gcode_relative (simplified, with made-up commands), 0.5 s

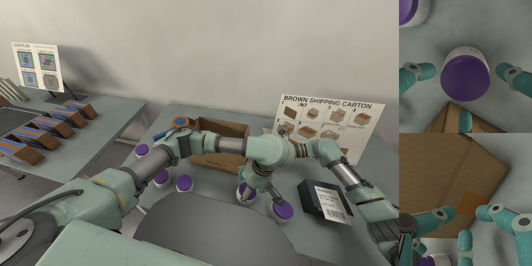R 529 -151 78, 1 90 -44, 0 -44 -90, 28, tips 0 -22 146, 20 11 147, -19 11 147. L 352 -114 78, 0 0 -100, -91 41 0, 78, tips 0 48 146, 40 -24 146, -40 -23 146. Base. Head 14 45. Camera 105 18 592, 68 17 -71, 25 -97 0

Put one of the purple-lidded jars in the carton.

T1 G91 G1 X0.0 Y0.0 Z0.0 A0.0 B0.0 C0.0 S28.5
T2 G91 G1 X-0.1 Y0.2 Z-10.0 A0.0 B0.0 C0.0 S48.0
T2 M100 (thumb) 0.0 -14.6 -2.2
T2 M100 (index) -17.4 9.9 -2.9
T2 M100 (middle) 16.9 9.8 -2.9
